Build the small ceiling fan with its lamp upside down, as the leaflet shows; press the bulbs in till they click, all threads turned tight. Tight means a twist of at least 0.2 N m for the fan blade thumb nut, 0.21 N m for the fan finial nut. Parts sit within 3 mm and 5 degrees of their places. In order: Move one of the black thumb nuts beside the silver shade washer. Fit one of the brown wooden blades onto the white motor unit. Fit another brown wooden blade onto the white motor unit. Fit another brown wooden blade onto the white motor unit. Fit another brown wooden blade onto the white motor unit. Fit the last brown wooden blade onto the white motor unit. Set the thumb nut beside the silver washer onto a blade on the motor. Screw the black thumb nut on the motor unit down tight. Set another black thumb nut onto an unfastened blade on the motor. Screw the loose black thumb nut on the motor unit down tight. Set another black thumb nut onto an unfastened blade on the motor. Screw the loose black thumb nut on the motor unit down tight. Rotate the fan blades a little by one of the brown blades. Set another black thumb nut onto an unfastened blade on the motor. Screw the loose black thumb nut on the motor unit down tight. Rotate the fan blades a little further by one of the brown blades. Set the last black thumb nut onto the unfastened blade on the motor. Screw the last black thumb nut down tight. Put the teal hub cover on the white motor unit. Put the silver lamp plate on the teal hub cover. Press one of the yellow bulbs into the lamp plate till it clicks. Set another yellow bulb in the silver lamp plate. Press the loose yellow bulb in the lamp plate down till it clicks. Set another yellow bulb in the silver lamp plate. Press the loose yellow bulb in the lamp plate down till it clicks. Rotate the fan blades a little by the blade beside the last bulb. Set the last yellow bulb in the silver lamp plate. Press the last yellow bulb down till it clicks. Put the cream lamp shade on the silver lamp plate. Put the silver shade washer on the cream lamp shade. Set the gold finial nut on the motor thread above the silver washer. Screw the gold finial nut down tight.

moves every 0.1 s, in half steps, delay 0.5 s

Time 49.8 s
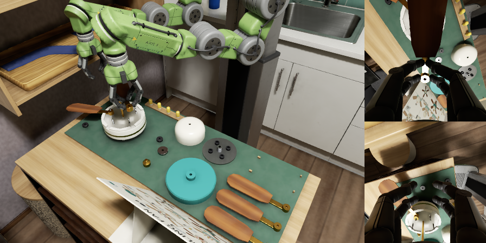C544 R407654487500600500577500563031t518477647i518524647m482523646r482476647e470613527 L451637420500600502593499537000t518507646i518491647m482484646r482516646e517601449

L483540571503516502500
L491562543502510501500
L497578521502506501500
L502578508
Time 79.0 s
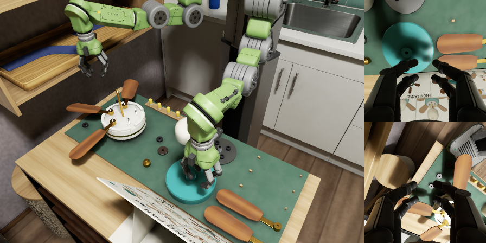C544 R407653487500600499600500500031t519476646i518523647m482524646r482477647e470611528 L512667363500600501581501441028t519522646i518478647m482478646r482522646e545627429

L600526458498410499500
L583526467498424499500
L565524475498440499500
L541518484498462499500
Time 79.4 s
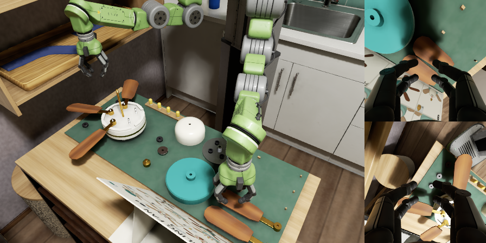C544 R407653487500600499600500500031t519476646i518523647m482524646r482477647e470611527 L535673351500600501600500510028t519522646i518478647m482478646r482522646e553632422

L520512493498480499500
L507506500
hold
hold
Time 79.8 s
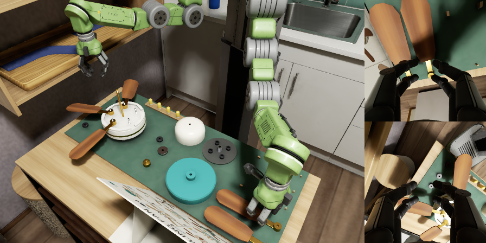C544 R408653487500600499600500500031t519476646i518523647m482524646r482477647e471611528 L556679341500600501573500568028t519522646i518478647m482478646r482522646e562634416

hold
hold
hold
R501500503 L500496504
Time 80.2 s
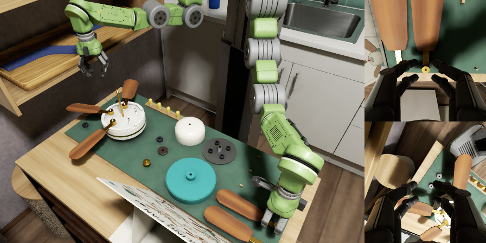C544 R407653487500600499600500500031t519476646i518523647m482524646r482477647e470611528 L562683339500600500559500581028t519522646i518478647m482478646r482522646e564635414

L497496505
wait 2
L501498503
hold
L500500504
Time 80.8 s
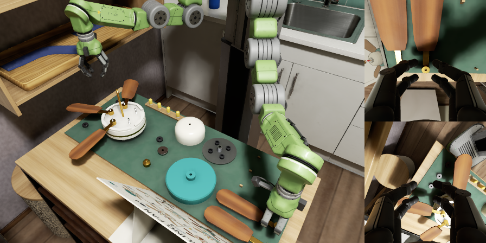C544 R408654487500600500600500500031t519476646i518523647m482524646r482477647e470611527 L562683339500600500559500581028t519522646i518478647m482478646r482522646e564635415

L500504504
L500514507
L500526507499498502500
L500530507
L500524504
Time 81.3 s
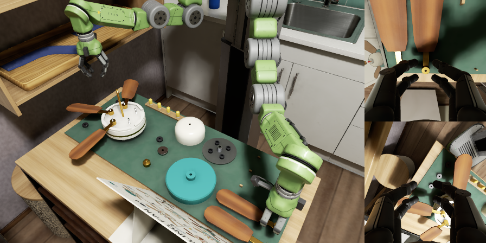C544 R407654487500600499600500500031t519476646i518523647m482524646r482477647e470611527 L561683339500600500559500581028t519522646i518478647m482478646r482522646e564635415

L498516503
hold
L501500503
Lt500498500i500502500m500502500r500498500
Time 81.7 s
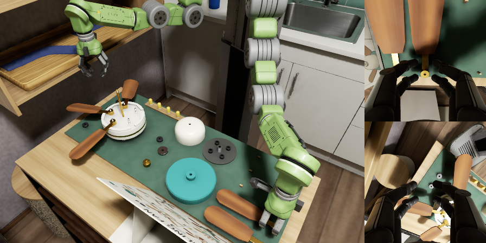C544 R407654487500600499600500500031t519476646i518523647m482524646r482477647e470611527 L561687340500600500558500581028t519522646i518478647m482478646r482522646e564637416

Lt500495500i500505500m500505500r500495500
hold
Lt500495500i500505500m500505500r500495500
Lt500495500i500505500m500505500r500495500
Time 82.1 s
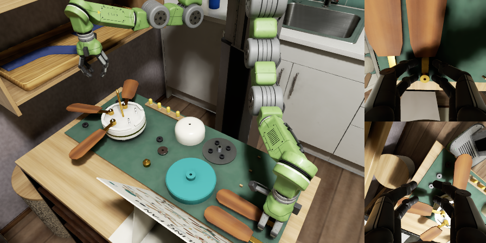C544 R407654487500600499600500500031t519476646i518523647m482524646r482477647e470611527 L561690340500600500558500581028t519522646i518478647m482478646r482522646e564639417

Li500505500m500499500r500501500
Lt500495500i500505500m500499500r500501500
Lt500495500i500505500
Li500505500
Lt500499499i500503499m500504499r500496499
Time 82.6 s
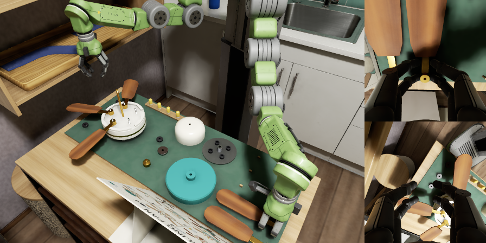C544 R407654487500600499600500500031t519476646i518523647m482524646r482477647e470611527 L561690340500600500558500581018t519517646i518482647m482482647r482518647e564639417

Lt500494497i500509496m500511496r500489496
Lt500494497i500510495m500513496r500487496
Lt500494498i500510496m500512496r500487496
Lt500494497i500511495m500513495r500486495
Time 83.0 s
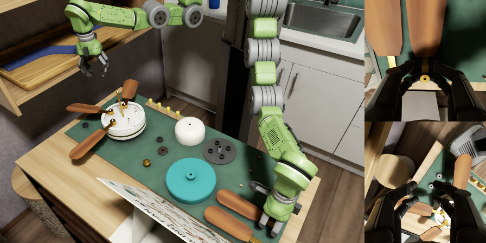C544 R407654487500600499600500500031t519476646i518523647m482524646r482477647e470611527 L561690340500600500558500581007t519511647i518488647m482481647r482519647e564639417

Lt500493497i500513495m500514495r500485494
Lt500492497i500514494m500516494r500484494
Lt500491496i500515493m500517493r500482493
Li500516492m500518492r500481492
L501498503t500490495i500518491m500519492r500480492
L501492503t500489494i500519490m500520491r500479491
L501484503t500488494i500520490m500521491r500478490
L501474503
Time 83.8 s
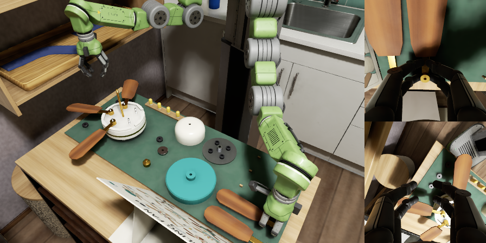C544 R407654487500600499600500500031t519476646i518523647m482524646r482477647e470611527 L561690340499600500558501581001t519507645i518491646m482484646r482517647e564638416

L500464504
L496454507500502500500
L490450513500506500500
L478454527500514500500
L462462543500524500500
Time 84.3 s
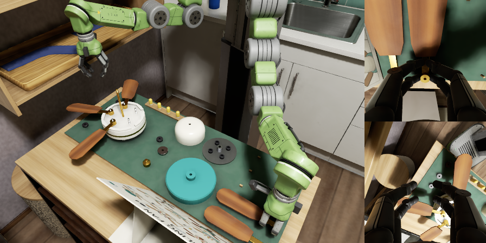C544 R407654487500600500600500500031t519476646i518523647m482524646r482477647e470611527 L561689340499600500558500581001t519507645i518491646m482484646r482516646e564638416

L443472560502534501500
L430480575503540499500
L421484582503546499500
L419486585502548501500
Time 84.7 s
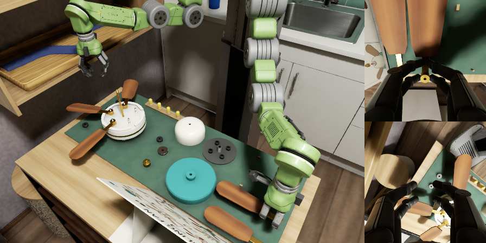C544 R408654487500600500600500500031t519476646i518523647m482524646r482477647e471611528 L559679342500600499561501579001t519507645i518491646m482484646r482516646e564636417

L419488585502548501500
L419488585502548501500
L419488585502548501500
L419490585504548500500
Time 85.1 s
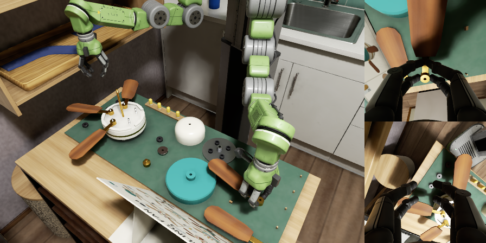C544 R407654487500600500600500500031t519476646i518523647m482524646r482477647e470611527 L547674355500600499579500561001t519507645i518491646m482484646r482516646e559637425

L419490585504548500500
L419488585502548501500
L418488587502548501500
L419488585502548501500
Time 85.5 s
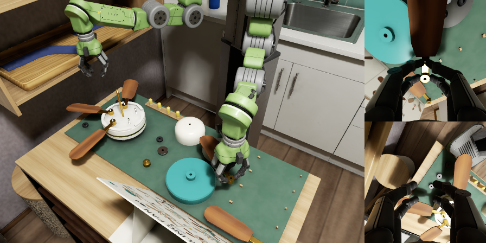C544 R407654487500600500600500500031t519476646i518523647m482524646r482477647e470611527 L529671372500600499596501529001t519507645i518491646m482484646r482516646e555636439

L419490585502548501500
L419490585503548499500
L420488583503548499500
L420488583503548502500
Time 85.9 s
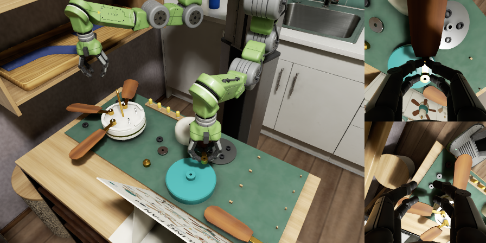C544 R407654487500600500600500500031t519476646i518523647m482524646r482477647e470611527 L512669390500600500600500494001t519507645i518491646m482484646r482516646e552634449

L422488584503548502500
L421488586502548501500
L420488583502548501500
L420488583502548501500
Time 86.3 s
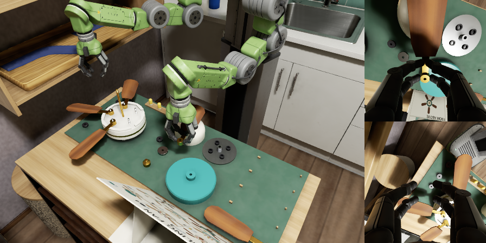C544 R407654487500600499600500500031t519476646i518523647m482524646r482477647e470611527 L496667406501600500593499464001t519507645i518491646m482484646r482516646e549632455

L421488582502546501500
L426490577502544501500
L439496566502538501500
L452502551502528501500
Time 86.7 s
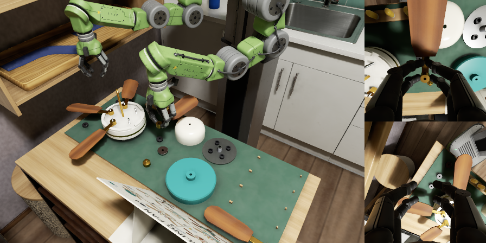C544 R407654487500600499600500500031t519476646i518523647m482524646r482477647e470611527 L477664426501600501572500430001t519507645i518491646m482484646r482516646e542629458

L470504531502518501500
L487504515501510503500t500487493i500521489r500479491
L497502505
hold
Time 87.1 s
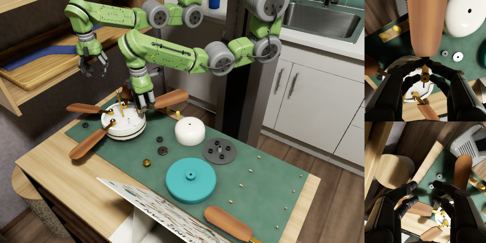C544 R407654487500600499600500500031t519476646i518523647m482524646r482477647e471611527 L460663443502600501544500410001t519507645i518491646m482484646r482516646e530626461

L503498499500500500500
hold
hold
hold
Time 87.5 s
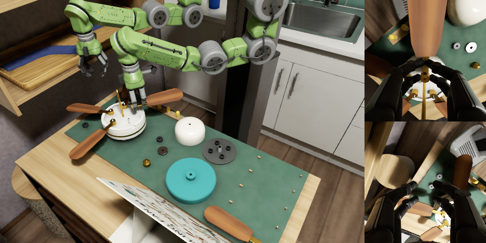C544 R407654487500600499600500500031t519476646i518523647m482524646r482477647e471611527 L454664449502600501533500406001t519507645i518491646m482484646r482516646e525626463

hold
L504500500
L505500499
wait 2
L504500500
L505504503
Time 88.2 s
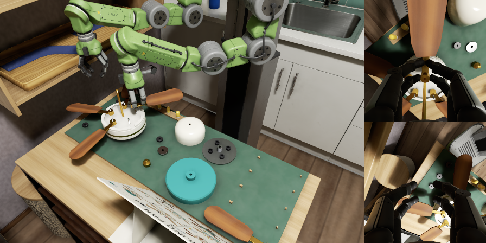C544 R407654487500600499600500500031t519476646i518523647m482524646r482477647e471611527 L454664449502600501533500406001t519507645i518491646m482484646r482516646e525626463

L507510504500502500500
L505514503
L504512500e500504500
Le500498500
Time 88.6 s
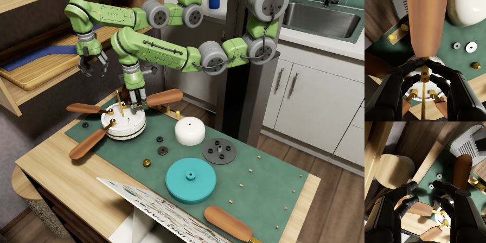C544 R407654487500600499600500500031t519476646i518523647m482524646r482477647e471611527 L454664449502600501533500406001t519507645i518491646m482484646r482516646e525626463

L503502499
L502500501
hold
hold
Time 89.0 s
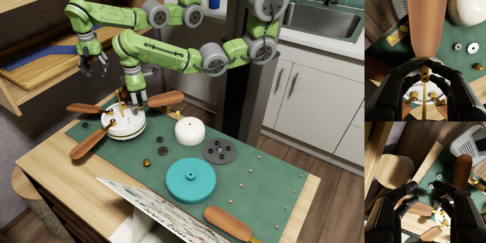C544 R407654487500600499600500500031t519476646i518523647m482524646r482477647e471611527 L455666449502600501533500405001t519507645i518491646m482484646r482516646e526628463

hold
L503502499
L503510499
L503516499
L503520502
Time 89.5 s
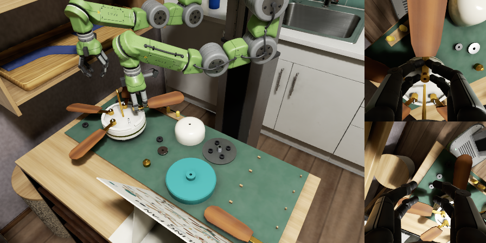C544 R407654487500600499600500500031t519476646i518523647m482524646r482477647e471611528 L455667449502600501533500405001t519507645i518491646m482484646r482516646e526628463

L503518502
L502514501t500490495i500516492m500516494r500484494
Lt500497499i500506498m500505499r500494499e504490500
Lt500501500i500499500m500499500r500501500
Lt500502500i500498500m500499500
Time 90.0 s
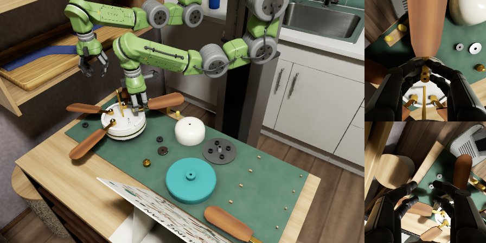C544 R407654487500600499600500500031t519476646i518523647m482524646r482477647e471611528 L455669449502600501532500405001t519507645i518491646m482484646r482516646e526629463

L503498499t500503500i500497500m500498499r500501499
Lt500503500i500496500r500502499
Lt500508500i500492500m500494500r500505500
Lt500511500i500490500m500493500r500508500
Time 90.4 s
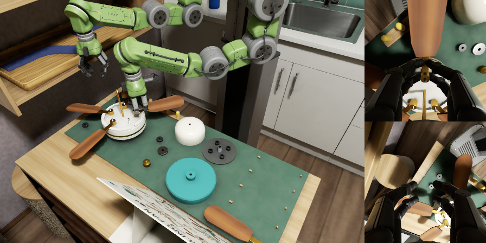C544 R407654487500600499600500500031t519476646i518523647m482524646r482477647e471611528 L455672449502600501533500405001t518507645i518491646m482484646r482516646e527631463

Lt500509501r500505501
Lt500505501m500499500r500501500
Lt500502501i500498501m500502501r500497500
Lr500497500
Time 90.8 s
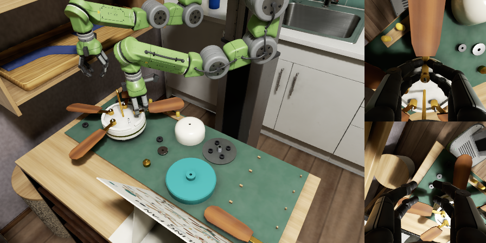C544 R407654487500600499600500500031t519476646i518523647m482524646r482477647e471611527 L455672449502600501533500405006t518510645i518488646m482481646r482519646e527631463

Lt500501500m500502500
hold
hold
L503490502
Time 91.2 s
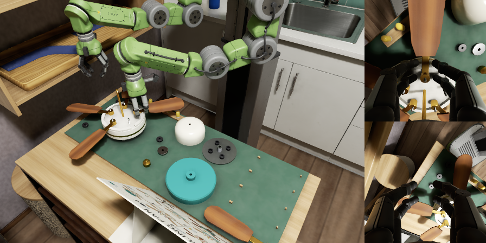C544 R407654487500600499600500500031t519476646i518523647m482524646r482477647e471611528 L455672449502600501533500405026t518521646i518479646m482476646r482524647e527631463

L503478502
L502460501
L504444498
L509434492500496500500
L518434480500490500500
L531452462500480500500
